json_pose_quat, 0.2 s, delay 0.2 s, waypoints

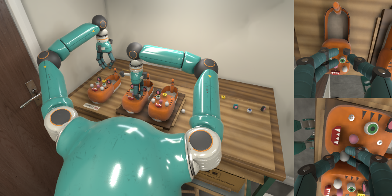R 413 61 126, 0 0 -100, 100 5 0, 9, tips 0 -13 145, 12 12 146, -12 14 147. L 566 283 187, 0 1 -100, -19 -98 -1, 16, tips 0 17 146, 12 -16 147, -12 -16 146. Base. Camera -271 -163 678, 76 20 -62, 23 -97 -3
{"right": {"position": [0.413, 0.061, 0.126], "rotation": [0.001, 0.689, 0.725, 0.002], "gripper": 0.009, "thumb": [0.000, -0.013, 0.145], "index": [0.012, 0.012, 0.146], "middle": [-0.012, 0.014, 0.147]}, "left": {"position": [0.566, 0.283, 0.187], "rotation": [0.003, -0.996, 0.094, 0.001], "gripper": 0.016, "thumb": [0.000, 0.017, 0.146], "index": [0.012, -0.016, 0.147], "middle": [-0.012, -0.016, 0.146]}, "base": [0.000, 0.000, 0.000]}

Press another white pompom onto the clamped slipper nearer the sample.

{"right": {"position": [0.414, 0.061, 0.121], "rotation": [0.001, 0.693, 0.721, 0.002], "gripper": 0.000, "thumb": [0.000, -0.005, 0.142], "index": [0.012, 0.007, 0.145], "middle": [-0.012, 0.005, 0.144]}, "left": {"rotation": [0.000, -0.995, 0.098, 0.002], "gripper": 0.015}}
